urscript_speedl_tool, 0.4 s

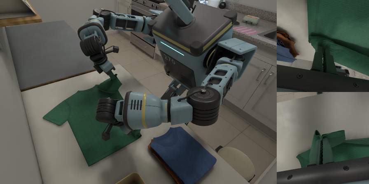R -103 498 701, 35 90 26, 62 -1 -78, 3. L 21 585 454, 49 81 33, -56 0 83, 4. Base. Camera 626, 4 65 76, 100 -6 0

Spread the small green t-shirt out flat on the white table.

speedl(in_tool([0.012, 0.002, 0.007, 0.00, 0.02, 0.03]), a=5) # right
rq_move(246) # right
speedl(in_tool([0.000, 0.000, 0.000, 0.00, 0.00, 0.00]), a=5) # left
rq_move(245) # left
set_base([0.000, 0.000, 0.000])
